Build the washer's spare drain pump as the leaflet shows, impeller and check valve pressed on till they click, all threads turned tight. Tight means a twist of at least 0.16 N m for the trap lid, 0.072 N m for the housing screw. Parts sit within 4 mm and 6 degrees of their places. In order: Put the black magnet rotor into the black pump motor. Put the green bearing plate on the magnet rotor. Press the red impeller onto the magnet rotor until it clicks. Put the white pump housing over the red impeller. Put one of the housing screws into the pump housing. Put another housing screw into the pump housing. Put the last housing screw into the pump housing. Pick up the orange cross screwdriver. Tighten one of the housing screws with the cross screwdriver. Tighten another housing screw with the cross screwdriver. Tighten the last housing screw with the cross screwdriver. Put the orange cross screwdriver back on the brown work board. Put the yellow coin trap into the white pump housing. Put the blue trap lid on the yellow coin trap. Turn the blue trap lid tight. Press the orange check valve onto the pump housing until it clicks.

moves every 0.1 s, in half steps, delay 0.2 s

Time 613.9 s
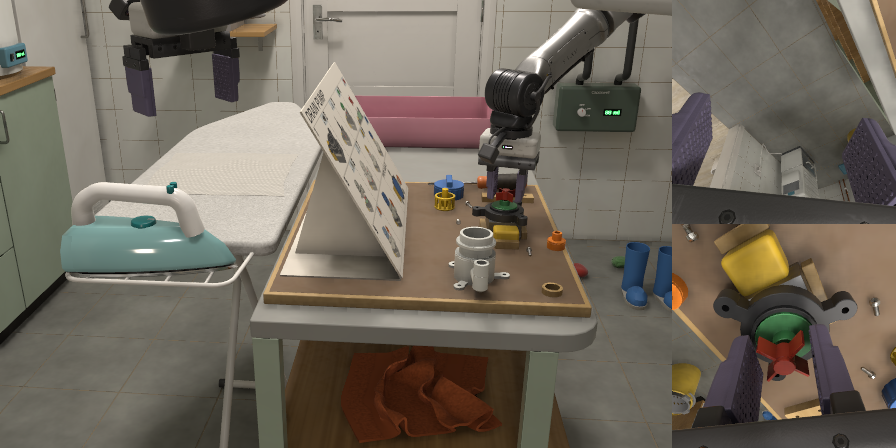C522 R572607550500600500407500537036e632522590 L456543455500600500576500565094e479499376

R496456492
R495456488
R494464486
R495478490
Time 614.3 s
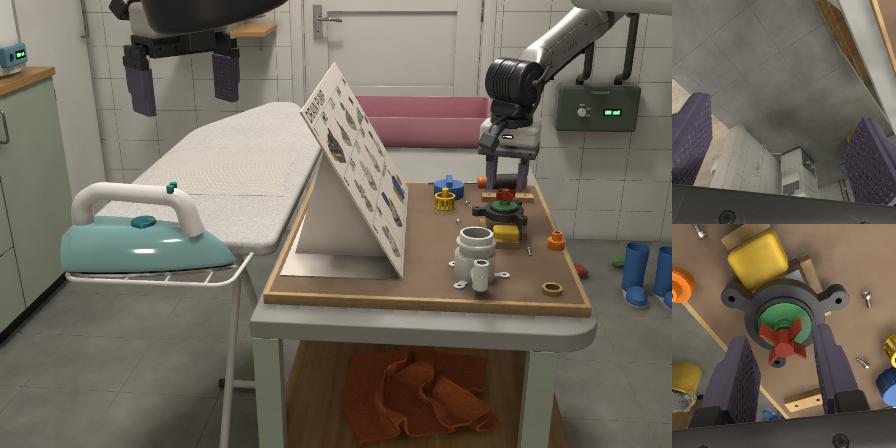C522 R571599548500600500407499537049e632518591 L456543455500600500576500565094e479499376

R497492495
hold
hold
R499502497500500500530
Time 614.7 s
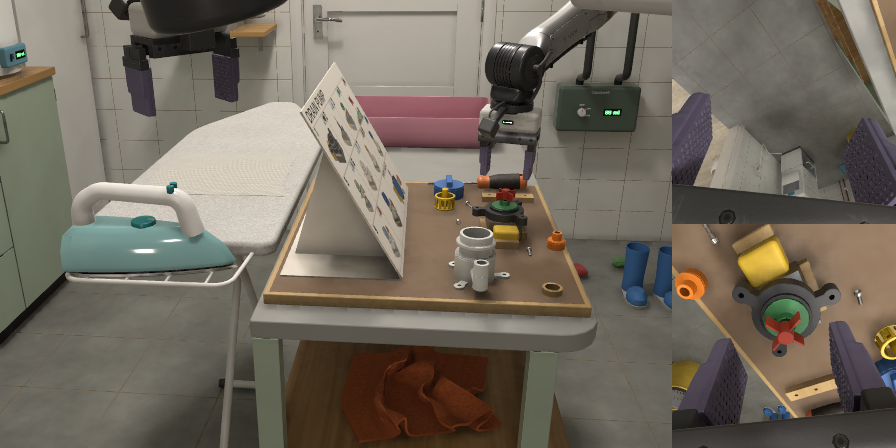C522 R571596547500600500407500537060e631517591 L456543455500600500576500565094e479499376

R496502486500492500500
R491502468501482498500
R485504441501470498500
R479506415500458500500
R474508397500448500500
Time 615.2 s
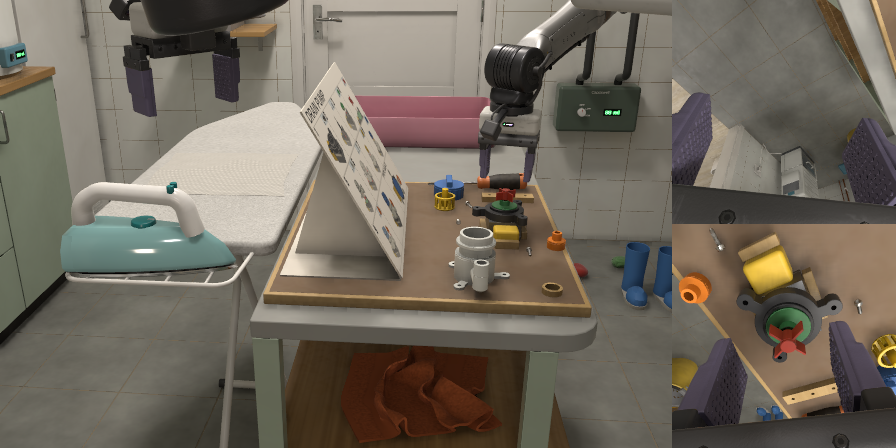C522 R569596542500600501404500528065e625519590 L457543455500600500576500565094e479499376

R472508390500442500500e404518459
R470506390500442500500
R472506392500442500500
R475508395498446499500
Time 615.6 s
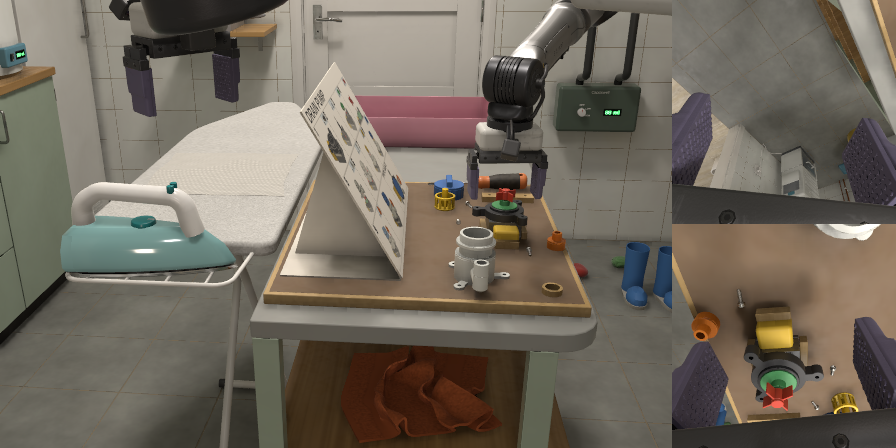C522 R564598520500600501401500489090e606524581 L456543455500600500576500565094e479499376

R477506407498452499500
R482504431500464500500
R489504456500476500500
R496502480
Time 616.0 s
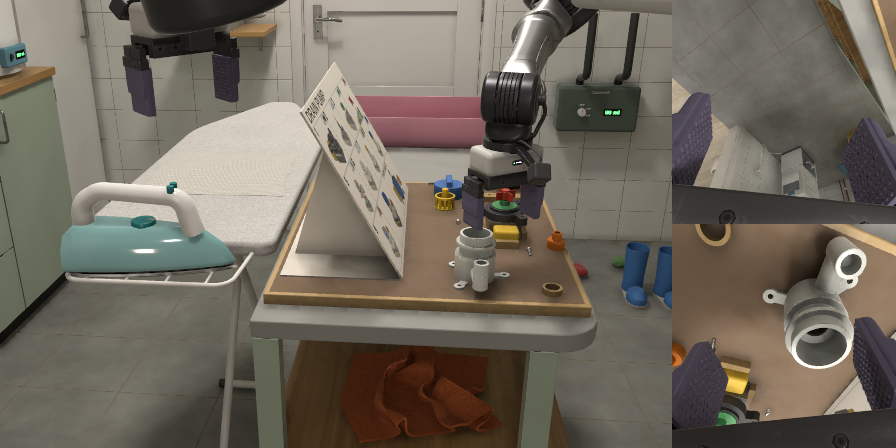C522 R559599499500600500412500452090e590527568 L456543455500600500576500565094e479499376

R500500494500498500500
R500500500500500500500
hold
R499500502500500500481
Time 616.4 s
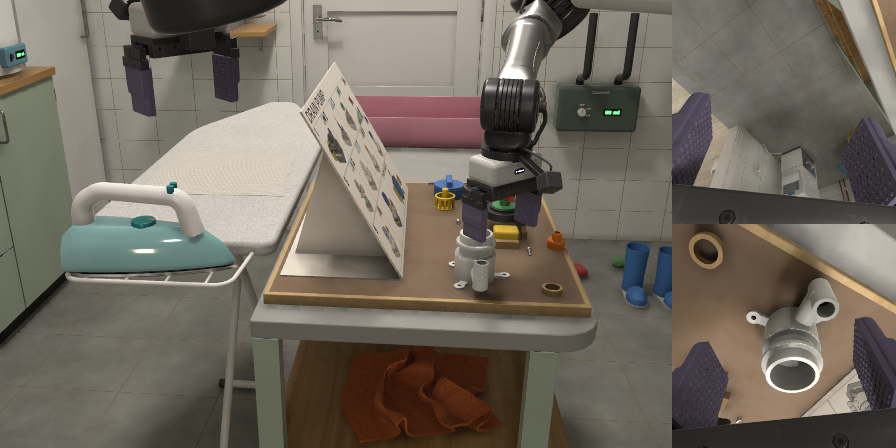C522 R558599495500600501416501446090e588527566 L456543455500600500576500565094e479499376

R498500508
R491502516
R483504528
R478508537
R479516539498500499500
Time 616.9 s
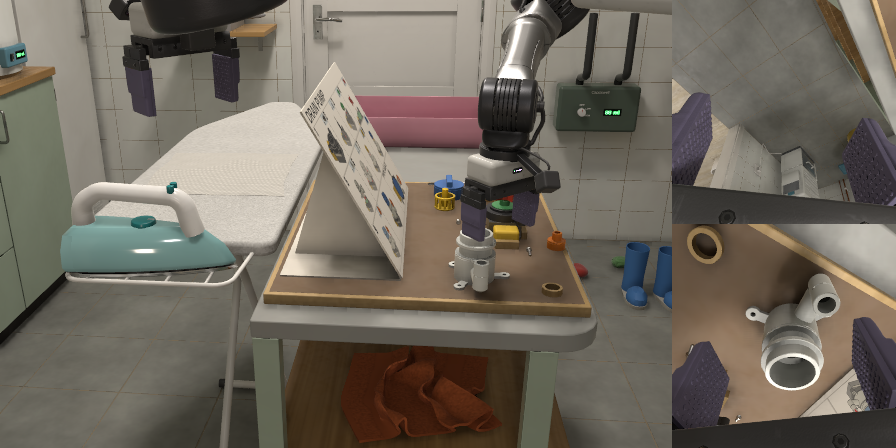C522 R557600497500600501416501446080e588526567 L456543455500600500576500565094e479499376

R481524534
R486534523
R494544513
R499546504
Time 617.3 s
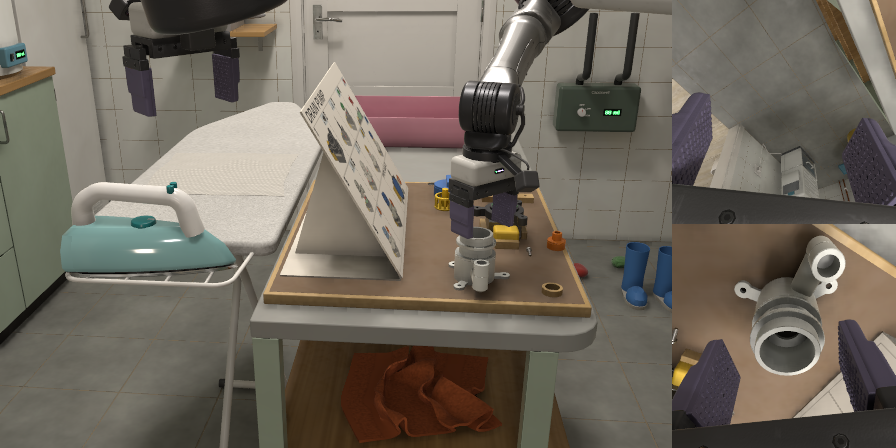C522 R552604505501600500416500446071e590526569 L456543455500600500576500565094e479499376

R500542500
R500532500
R500520500
R500510500
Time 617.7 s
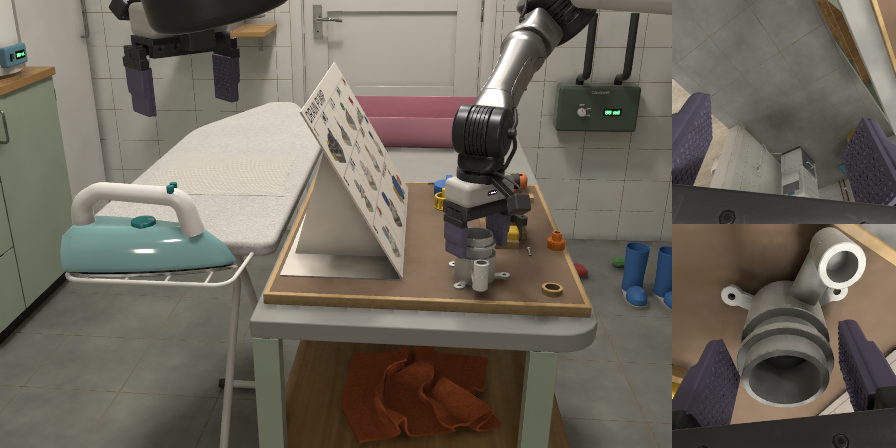C522 R552613505501600500416500446071e591530566 L456543455500600500576500565094e479499376

hold
hold
R500498500500500500460
R500498500500500500460
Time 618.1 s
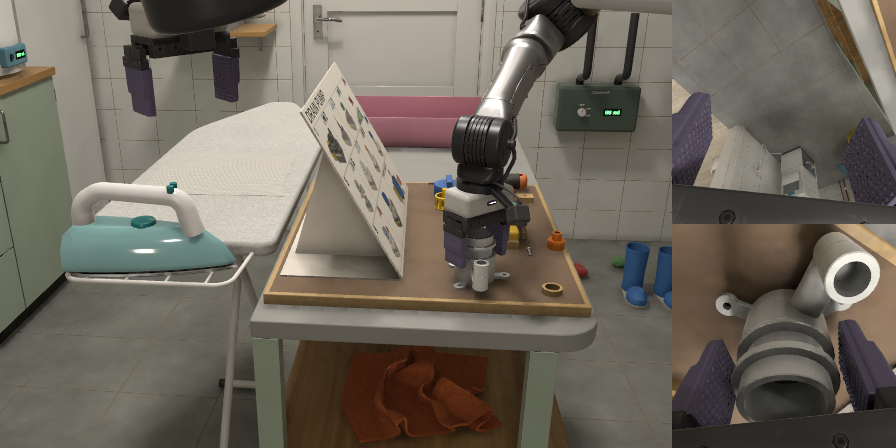C522 R552615505501600500416500446071e591531566 L456543455500600500576500565094e479499376

R500500500500500500460
hold
R500500500500500500460
R500500500500500500490
R500500500500500500490
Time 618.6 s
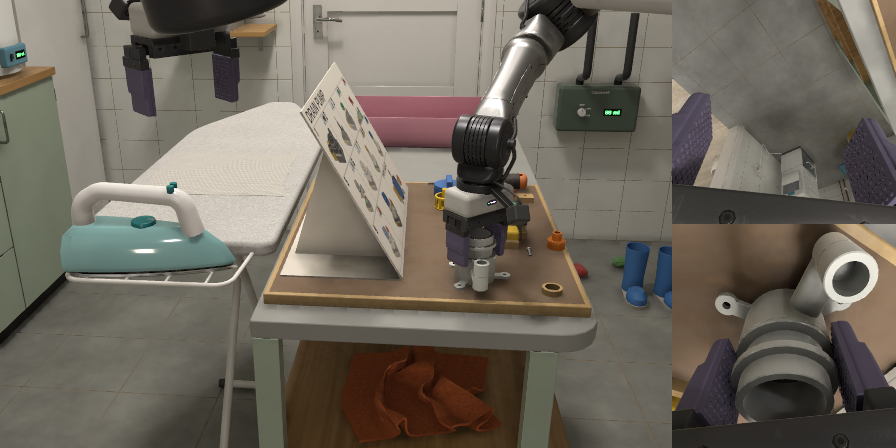C522 R552615505501600500416500446061e591531566 L456543455500600500576500565094e479499376

R500500500500500500490
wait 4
R500492500500502500500
R499480502500506500500
R502468507500518500500
R506460513500534500500
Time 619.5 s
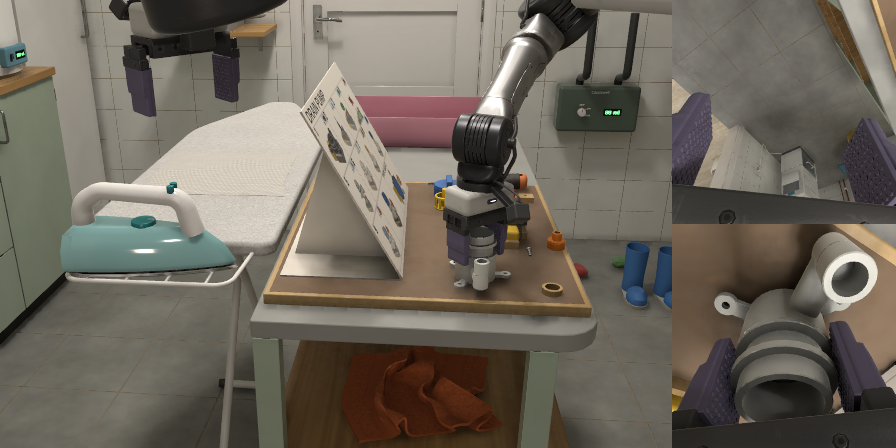C522 R552613505500600500415500447061e591530567 L456543455500600500576500565094e479499376

R509458518500552500500
R510460522500564500500
R511464525500570500500
R513464525500574500500
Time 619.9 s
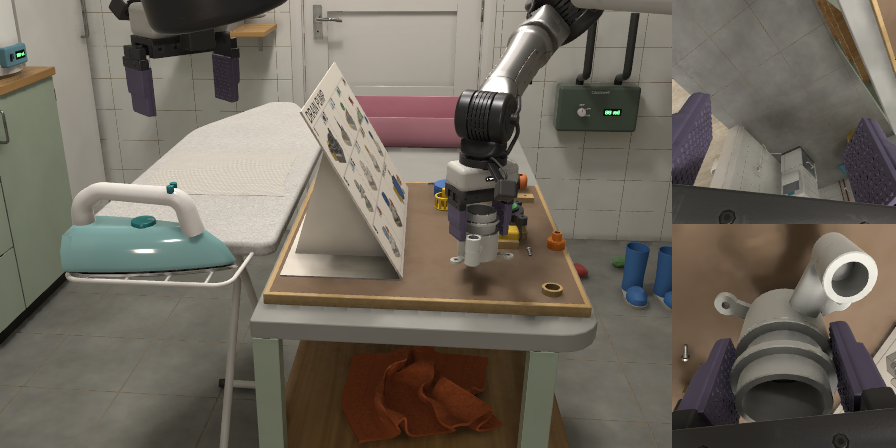C522 R553604509500600500402500481061e597529572 L456543455500600500576500565094e479499376

R513462525501576498500
R512464527501574498500
R512466527500574500500
R512468527500574500500
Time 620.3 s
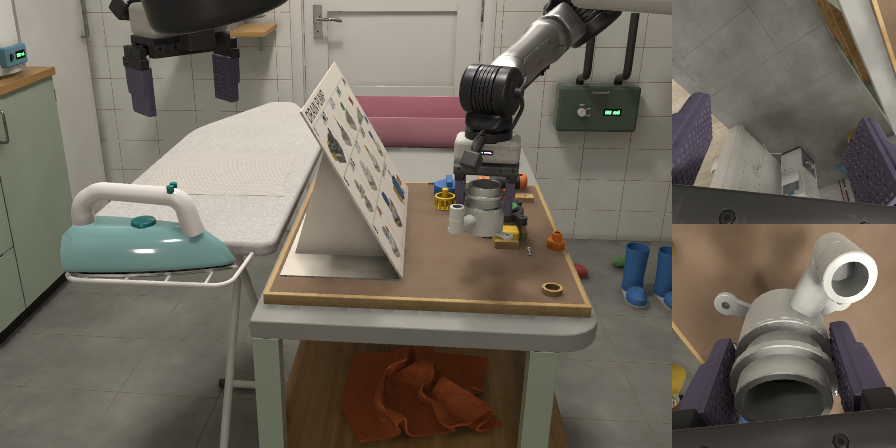C522 R556596515501600500407501536061e606531576 L456543455500600500576500565094e479499376

R516476530500574500500
R516484535500574500500
R519492540500576500500
R520498542502574501500
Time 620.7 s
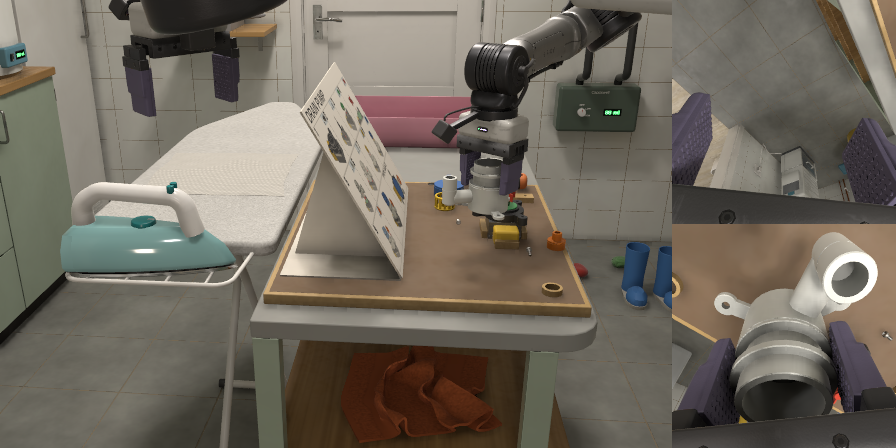C522 R559591521500600499440501580061e617534578 L456543455500600500576500565094e479499376

R520500542502574501500
R520500542500574500500e549508505
R519500544500574500500
R519500544500574500500
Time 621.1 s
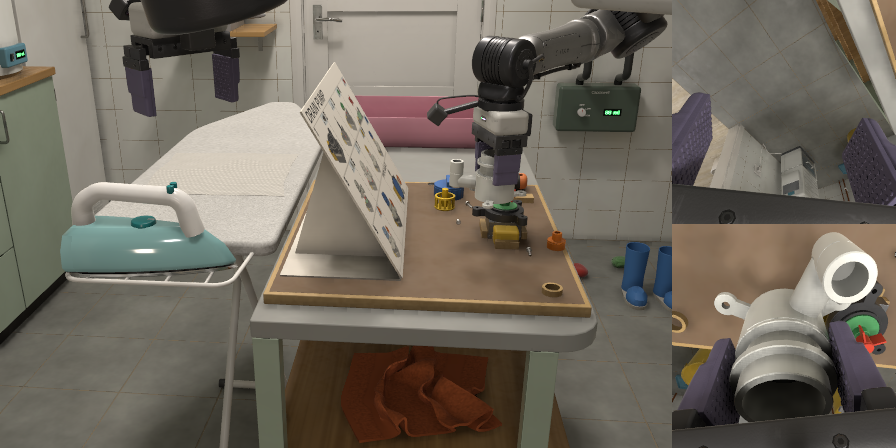C522 R563590531500600500492500600061e628536580 L456543455500600500576500565094e479499376

R520500542500574500500
R520500542500574500500
R520500542500574500500
R518500542500574500500
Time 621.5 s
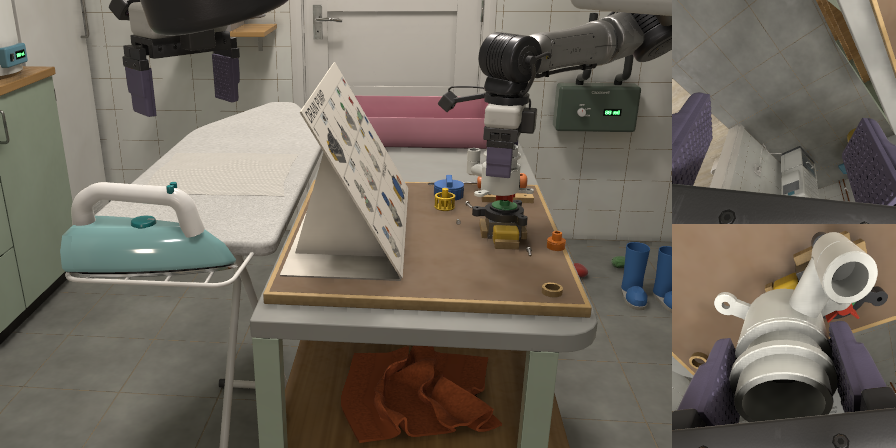C522 R567590540500600499546501589061e639538579 L456543455500600500576500565094e479499376

R518504537503566499500
R515508532503554499500
R510510520500536500500
R505508512500520500500
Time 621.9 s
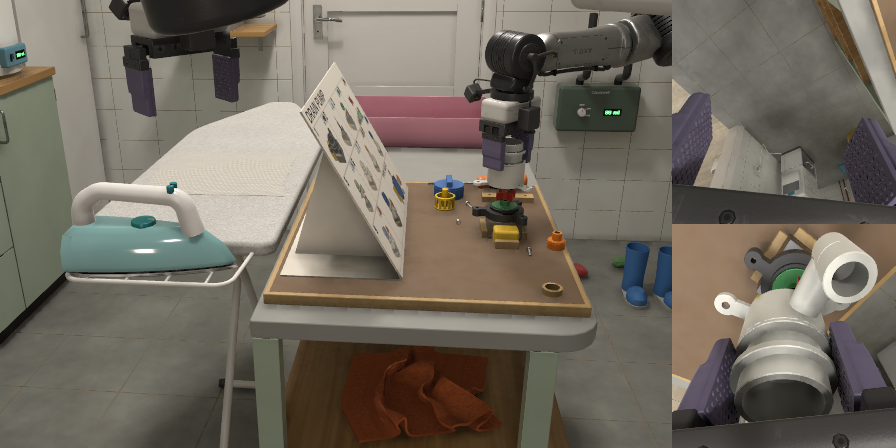C522 R571591548500600500583500556061e647540578 L456543455500600500576500565094e479499376

R503506505500508500500
hold
hold
hold
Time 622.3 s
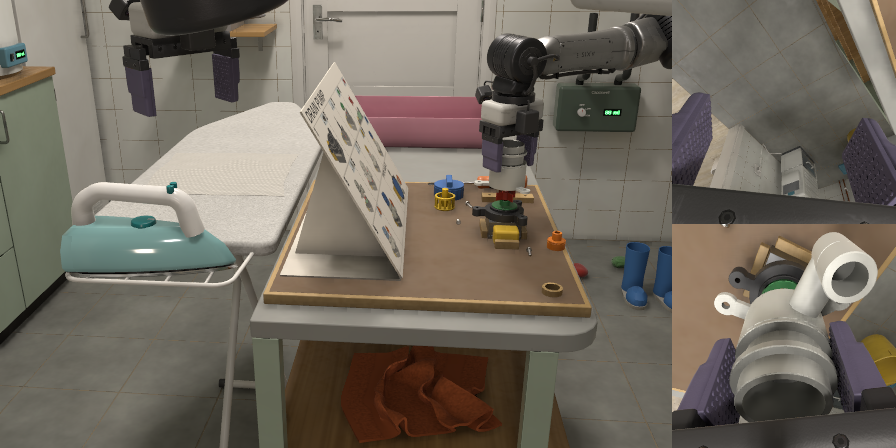C522 R572593550500600500588500548061e649541577 L456543455500600500576500565094e479499376

R500502500
R500506500
R501510498
R499510497
R498512499
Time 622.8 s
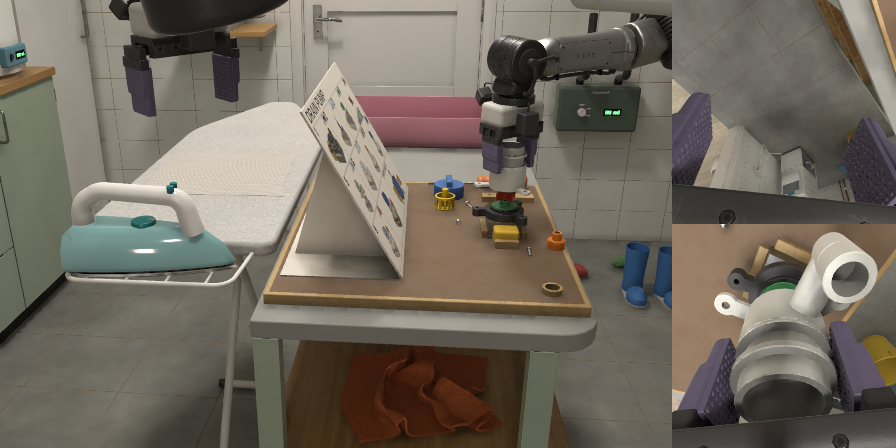C522 R572594550500600500587500549061e649541577 L456543455500600500576500565094e479499376

R500512500
R502512501
R502510501
R500510500
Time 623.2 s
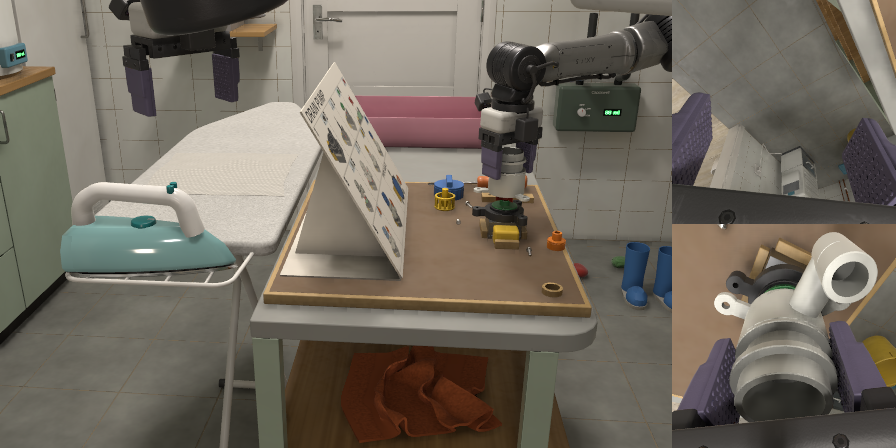C522 R572597550500600500587500549061e649542576 L456543455500600500576500565094e479499376

R500512500
R500512500
R500510500
R500510500
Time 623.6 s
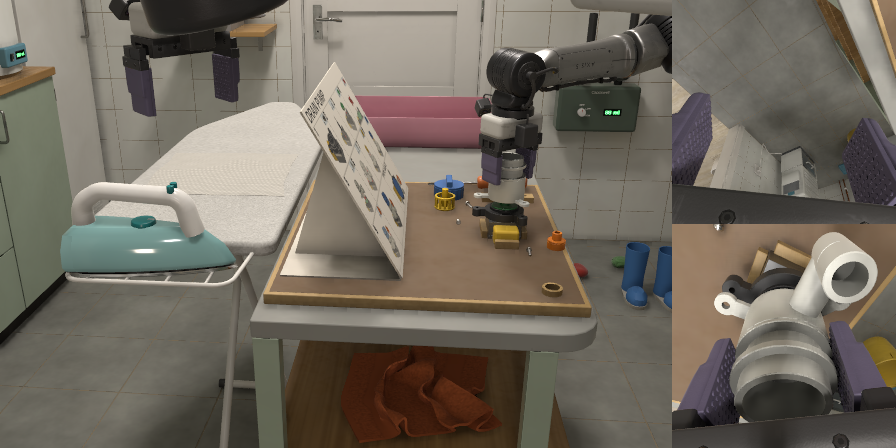C522 R572599550500600500587500549061e649543575 L456543455500600500576500565094e479499376

R500512500e496498501
R500512500
R497510501502500501500
R500510500
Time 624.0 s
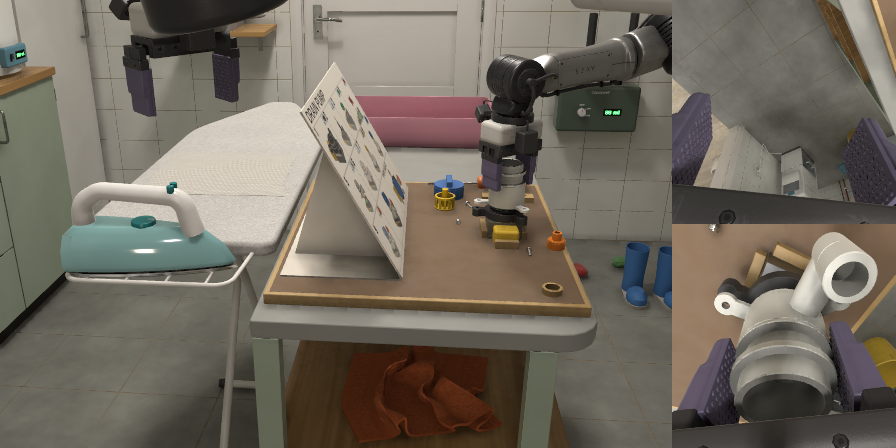C522 R572602550500600500587500549061e649542575 L456543455500600500576500565094e479499376

R501510498
R500508500
R500504500
hold
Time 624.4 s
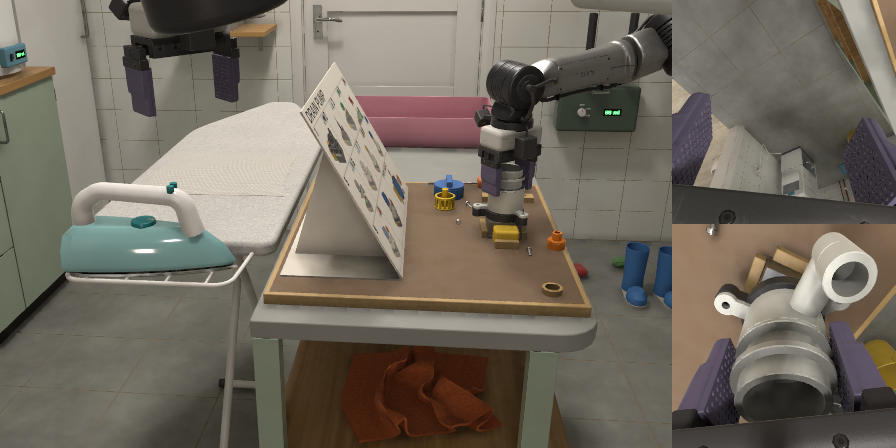C522 R572604550500600500587500549061e648543574 L457543455500600500576500565094e479499376

hold
R500502500
R500500500
hold
R500500500500500500512
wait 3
R500498500
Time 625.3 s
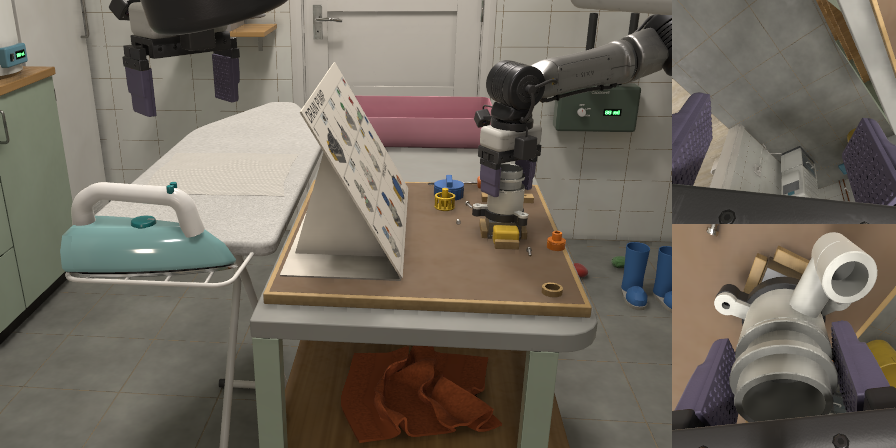C522 R572604550500600501587500549072e648543574 L456543455500600500576500565094e479499376

R500488500
R499476502500500500517
R496460505
R494450511
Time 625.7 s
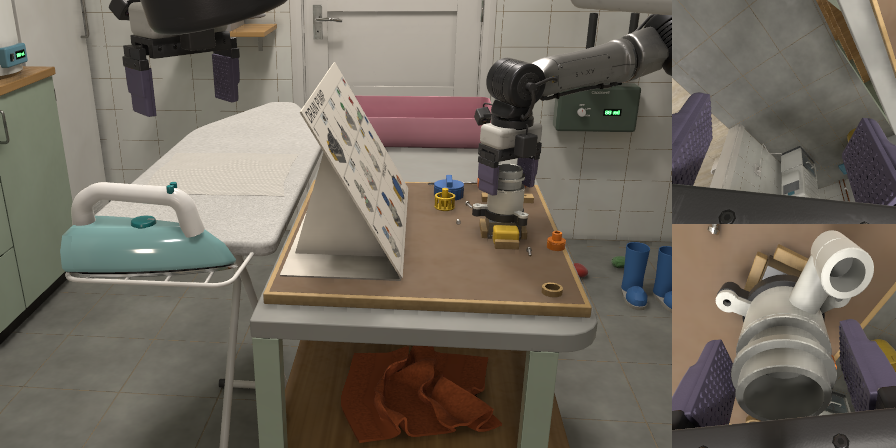C522 R572601550500600501587500549081e649542575 L456543455500600500576500565094e479499376

R494454513
R494466513
R496482507
hold
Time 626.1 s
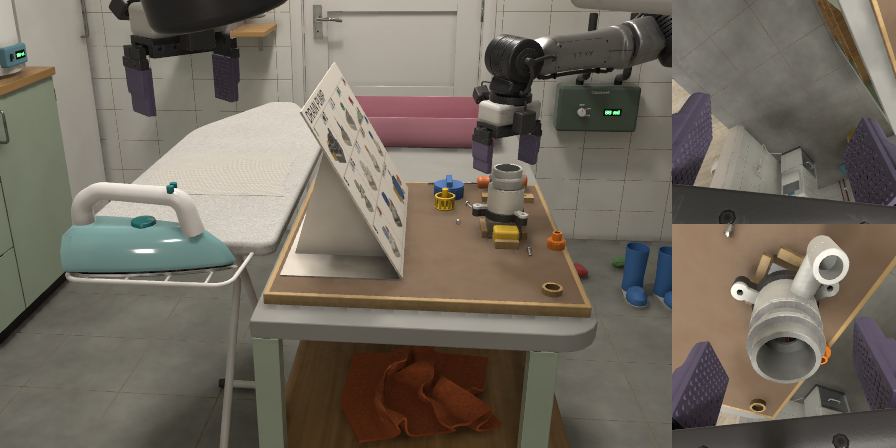C522 R571592552500600501587500549090e648539578 L456543455500600500576500565094e479499376

hold
hold
R496496513495502496460
R493492529489506494460
R486488556480510491460
